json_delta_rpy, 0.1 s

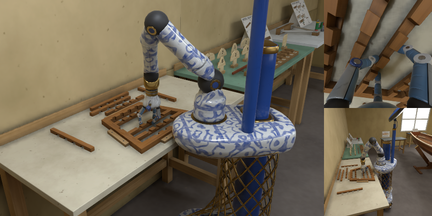R 293 -190 22, 0 0 -100, 68 -73 0, 61, tips 0 -5 145, 48 27 146, -47 27 146. Base. Camera 472 1311 791, -14 -90 -42, -99 16 -1

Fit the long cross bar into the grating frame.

{"arm": {"grip": 0.45, "thumb": {"thumb_x": 0.0, "thumb_y": -21.0, "thumb_z": 7.4}, "index": {"index_x": 15.0, "index_y": 14.6, "index_z": 0.3}, "middle": {"middle_x": -15.1, "middle_y": 14.7, "middle_z": 0.0}}}
